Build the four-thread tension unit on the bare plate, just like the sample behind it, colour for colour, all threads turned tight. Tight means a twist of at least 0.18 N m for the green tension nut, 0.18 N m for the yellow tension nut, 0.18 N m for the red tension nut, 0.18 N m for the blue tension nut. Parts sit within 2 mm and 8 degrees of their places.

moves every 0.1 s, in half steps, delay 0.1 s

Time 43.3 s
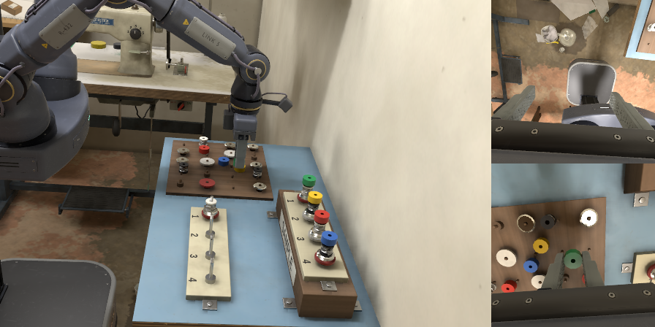C527 R510633511500600500507500400025e446534490 L449582614500600500509500400110e374510635

R472458419
R467478406
R466492399
R466498399
R467502406
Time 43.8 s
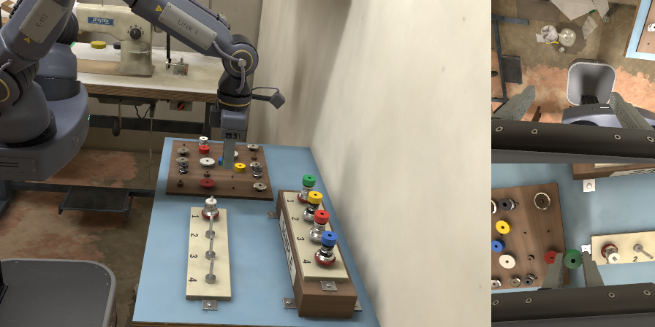C527 R503624491500600500507500400025e435527480 L449582614500600500509500400110e374510635

R471506417
R478512436
R486520462
R492520485
hold
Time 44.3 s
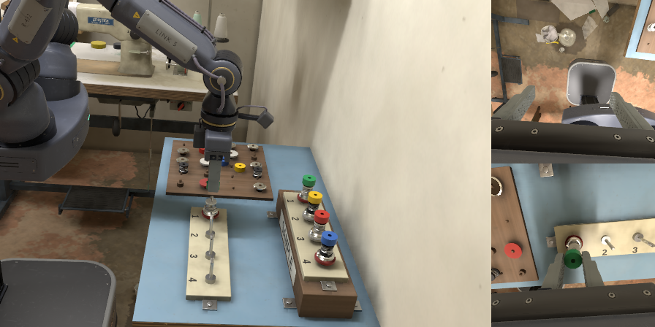C527 R497627471500600500507500400025e430527473 L449582614500600500509500400110e374510635

hold
R497498500
hold
R500500500
R499504501
R499508501
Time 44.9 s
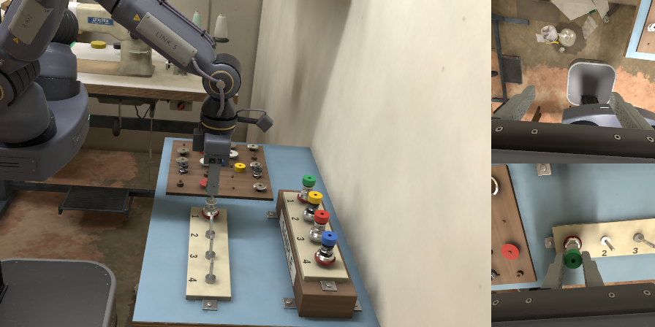C527 R497628471500600500507500400025e431527473 L449582614500600500509500400110e374510635

R497510500
R497510500
R497510500
R499510501
hold
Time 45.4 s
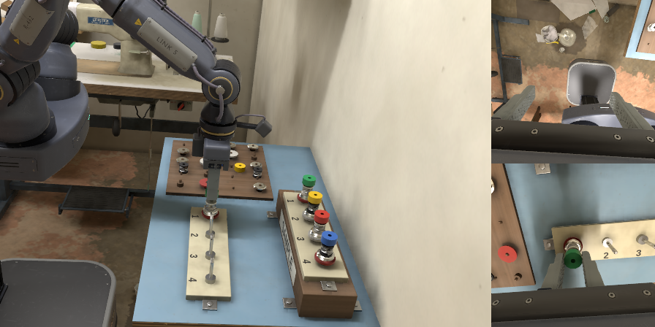C527 R497631471500600500507500400025e432528472 L449582614500600500509500400110e374510635

R497500500
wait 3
R497498500500502500500
R497498500500508500500
R497498500500516500500
R497498500500536500500
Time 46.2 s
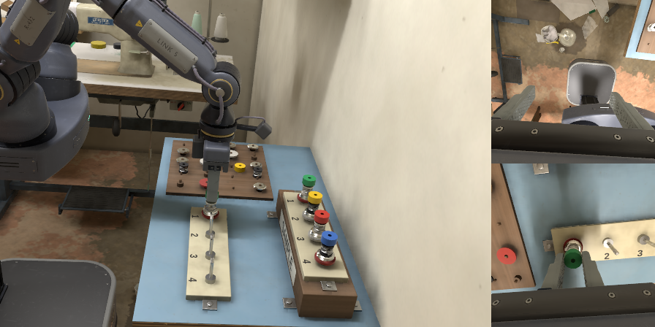C527 R497632471500600500506500400025e432529473 L449582614500600500509500400110e374510635

R497498500500560500500
R497498500500586500500
R497498500500602500500
R497498500500610500500e508496518
R497498500500610500500
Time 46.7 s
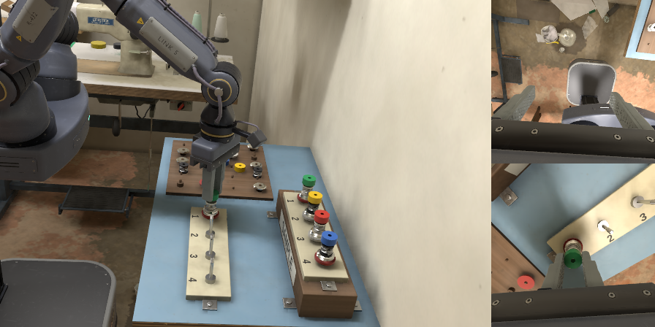C527 R497632471500600500454500411025e433527477 L449582614500600500509500400110e374510635

R499498499501612499500
R499498499500610500500
R499498499500610500500
R499498499499612499500
R499498499499612499500
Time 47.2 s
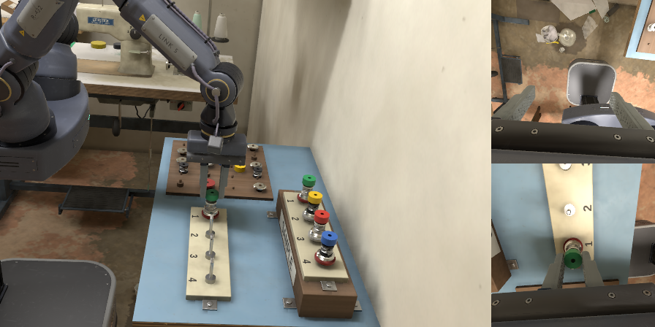C527 R497632471500600501400500503025e435526483 L449582614500600500509500400110e374510635

R499498499499612499500
R499498499500612500500
R499498499500606500500
R499498499500586500500
R499498499499564501500
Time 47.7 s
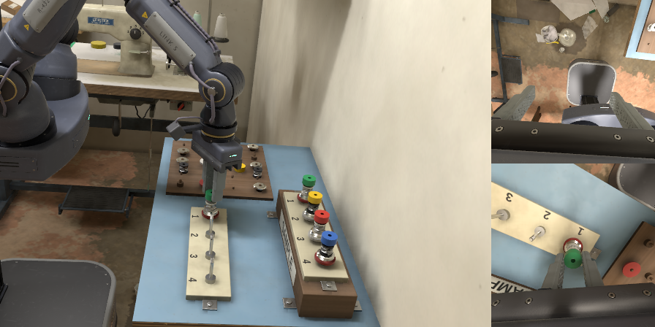C527 R497632471500600500450500587025e438526492 L449582614500600500509500400110e374510635

R497498500497534500500
hold
hold
R499498499500498500511
R499498499500494500500
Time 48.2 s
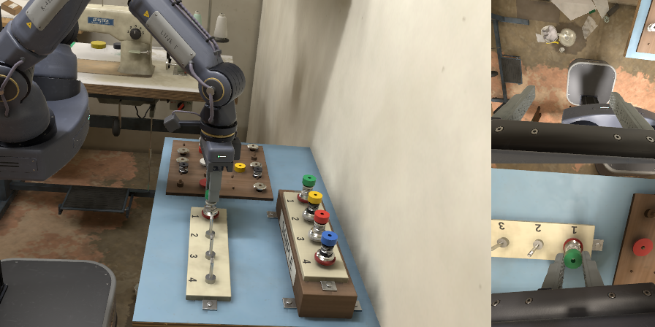C527 R497632471500600500479500598024e439526495 L449582614500600500509500400110e374510635

R499498499500476500500
R497498500500452500500
R497498500500422500500
R497500500500400500500
R499500501500390500500
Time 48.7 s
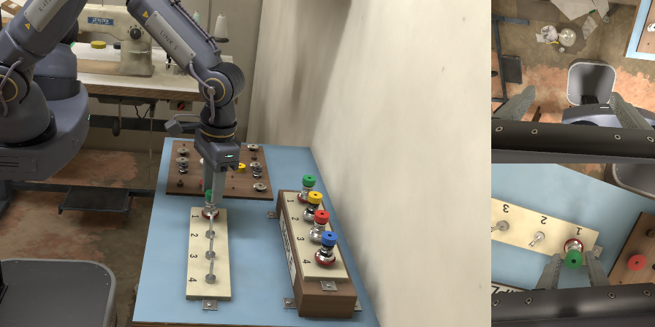C527 R497632471500600500455500589035e438526492 L449582614500600500509500400110e374510635

R499500501500388500500e488502461
R499498501500388500500
R499498499500388500500
R497498500500388500500
R497500500501390501500
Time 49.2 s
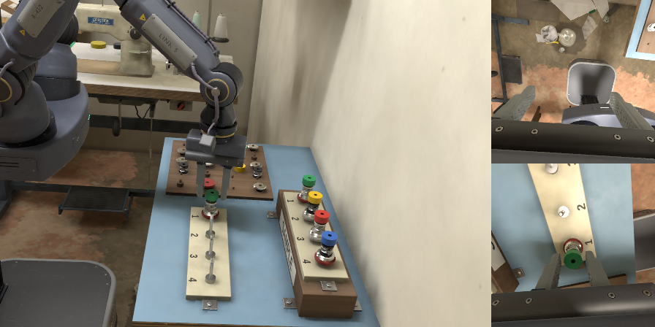C527 R497632471500600499400500509035e435526483 L449582614500600500509500400110e374510635

R499500501501390501500
R499500501500388500500
R497500500500386500500
R497498500500388500500
R499498499500388500500
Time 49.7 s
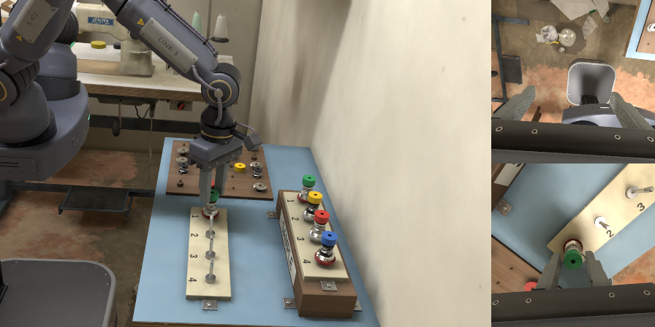C527 R497632471500600500450500413035e433528476 L449582614500600500509500400110e374510635

R499500501500390500500
R499500501500390500500
R497500500500386500500
R497498500500386500500
R499498501500388500500
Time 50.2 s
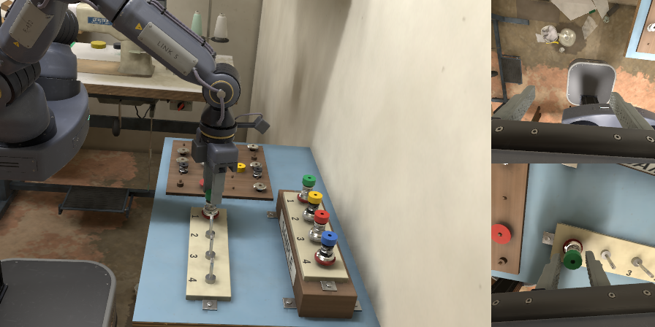C527 R497633471500600500549500413035e432530469 L449582614500600500509500400110e374510635

R499500501500388500500
R497500500500386500500
R497500500500388500500
R497500500500388500500e495518473
R499500501500386500500
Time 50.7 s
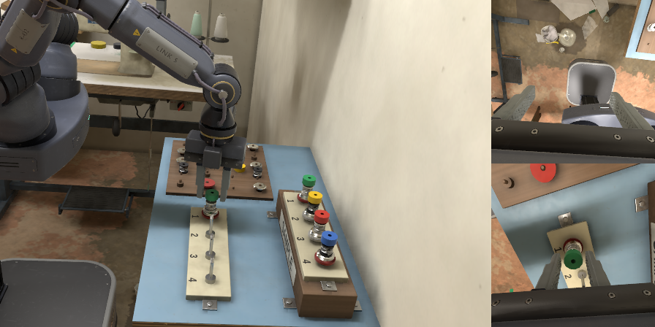C527 R497633471500600500600500497035e430533463 L449582614500600500509500400110e374510635

R499498501500386500500
R499498501500388500500
R497500500500394500500
R497500500500412500500
R499498501500438500500
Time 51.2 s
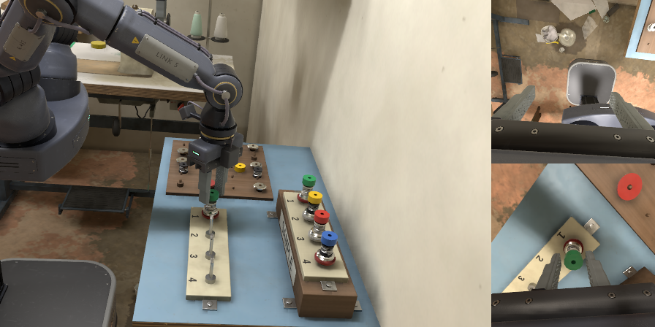C527 R497633471500600500561500579035e429537457 L449582614500600500509500400110e374510635

R499498501500466500500
hold
hold
hold
R497498500500502500484
hold
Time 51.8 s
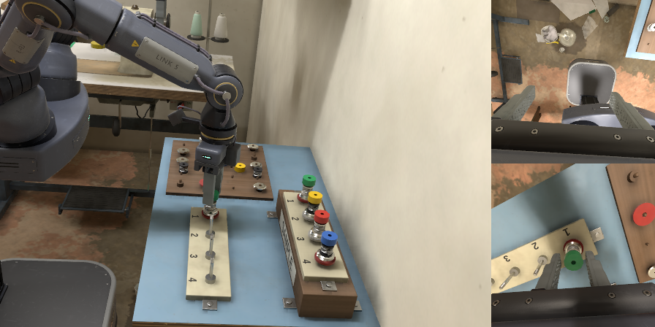C527 R497633471500600500526500596035e429538456 L449582614500600500509500400110e374510635

R499498501500506500500
R499498501500516500500
R499498499500538500500
R499498499499560499500
R499498499499582499500
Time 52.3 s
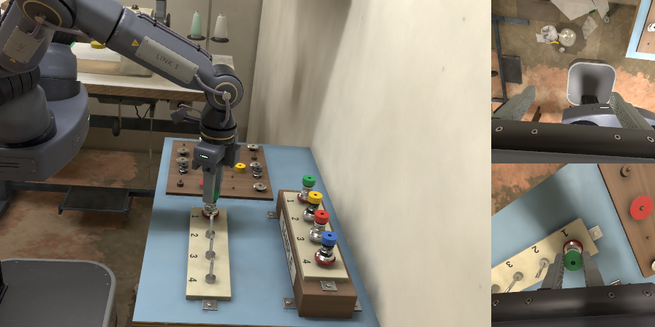C527 R497633471500600500535500594026e429538457 L449582614500600500509500400110e374510635

R499498499500600500490
R499498499500608500500
R499498499499608499500e505490515
R499498499500606500500
R499498499500608500500
